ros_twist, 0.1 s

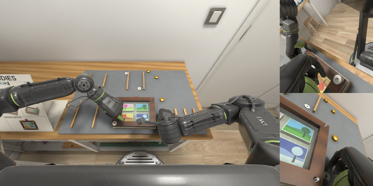R 303 -108 19, -1 0 -100, 97 -25 -1, 7, tips 18 31 106, 18 62 108, 6 43 72, -10 40 63, -21 39 57. L 303 118 73, -1 0 -100, 42 91 0, 15, tips 17 -26 107, 17 -67 108, 6 -45 66, -10 -42 59, -22 -40 53. Base. Head 0 54. Camera 95 0 570, 59 0 -81, 0 -100 0

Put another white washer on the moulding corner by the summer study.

right_twist: {linear: {x: 0.105, y: 0.033, z: 0.142}, angular: {x: 0.00, y: 0.00, z: 0.47}}
right_gripper: {position: 0.000}
right_thumb: {thumb_x: 0.000, thumb_y: 0.000, thumb_z: 0.000}
right_index: {index_x: 0.000, index_y: 0.000, index_z: 0.000}
right_middle: {middle_x: 0.000, middle_y: 0.000, middle_z: -0.010}
right_ring: {ring_x: 0.000, ring_y: -0.001, ring_z: -0.009}
right_little: {little_x: 0.005, little_y: -0.013, little_z: -0.009}
left_twist: {linear: {x: 0.143, y: -0.013, z: 0.020}, angular: {x: 0.00, y: 0.01, z: 0.70}}
left_gripper: {position: 0.019}
left_thumb: {thumb_x: -0.010, thumb_y: 0.001, thumb_z: -0.013}
left_index: {index_x: 0.000, index_y: 0.000, index_z: 0.000}
left_middle: {middle_x: 0.000, middle_y: 0.003, middle_z: 0.017}
left_ring: {ring_x: 0.001, ring_y: 0.015, ring_z: 0.000}
left_little: {little_x: 0.000, little_y: 0.000, little_z: 0.000}
cmd_vel: {linear: {x: 0.000, y: 0.000}, angular: {z: 0.00}}
head: {pan: 0.00, tilt: 0.00}
